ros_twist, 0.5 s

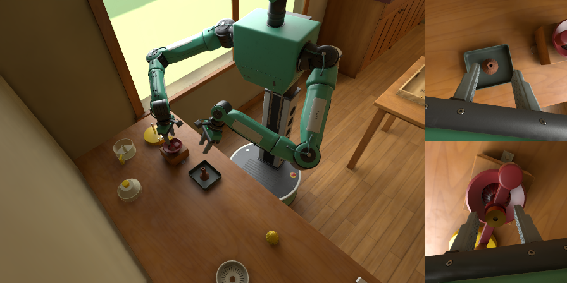R 564 -268 151, -1 0 -100, 93 36 -1, 50. L 554 -35 230, 41 -24 -88, -50 -86 0, 46. Base. Camera 1056 524 1126, -47 -46 -76, -63 77 -8

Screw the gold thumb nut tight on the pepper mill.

right_twist: {linear: {x: -0.004, y: -0.012, z: 0.088}, angular: {x: -0.02, y: -0.03, z: 0.04}}
right_gripper: {position: 0.050}
left_twist: {linear: {x: 0.000, y: 0.000, z: 0.000}, angular: {x: 0.00, y: 0.00, z: 0.00}}
left_gripper: {position: 0.046}
cmd_vel: {linear: {x: 0.000, y: 0.000}, angular: {z: 0.000}}
